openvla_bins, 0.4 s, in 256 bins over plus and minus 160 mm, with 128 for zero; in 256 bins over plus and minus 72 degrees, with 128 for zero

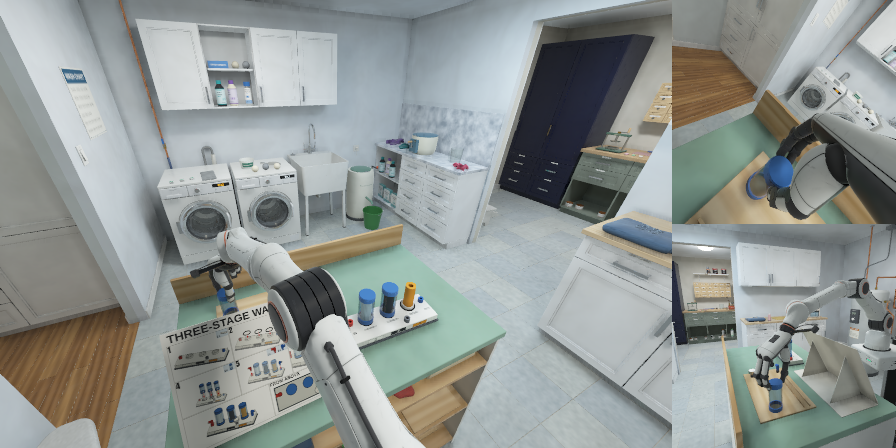R -392 242 927, -1 88 47, -66 -36 66, 49, tips 21 31 177, 34 102 178, 9 101 178, -14 58 85, -30 58 77. Base. Camera 1644, 0 -88 -48

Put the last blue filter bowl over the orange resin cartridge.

146 116 123 128 126 127 64 128 128 128 128 128 128 128 128 128 127 129 125 128 129 125 128 128 128
